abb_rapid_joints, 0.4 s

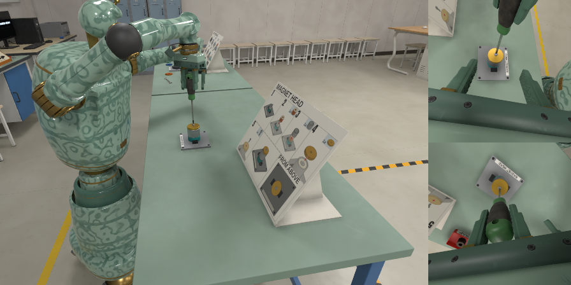R joints 137 6 -100 84 -91 108 -28, 474 23 240, 0 0 -100, -93 38 0, 32. L joints 103 62 -73 123 135 -70 -3, 455 121 208, 10 -73 -68, -99 -14 1, 72. Torso joints 212. Base. Camera 739 -954 540, -16 86 -48, 99 17 -2
T_ROB_R: MoveAbsJ [137.5,6.2,-99.5,83.6,-91.1,108.3,-28.3], vmax, fine, tool0;
T_ROB_R: g_MoveTo 32.3;
T_ROB_L: MoveAbsJ [103.2,62.3,-72.7,123.1,135.3,-69.9,-3.2], vmax, fine, tool0;
T_ROB_L: g_MoveTo 71.6;
Set_torso [211.6];
Set_base [0.0,0.0,0.0];

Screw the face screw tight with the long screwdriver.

T_ROB_R: MoveAbsJ [137.6,6.7,-99.5,84.2,-91.0,107.7,-76.4], vmax, fine, tool0;
T_ROB_R: g_MoveTo 0.0;
Set_base [0.0,0.1,0.0];
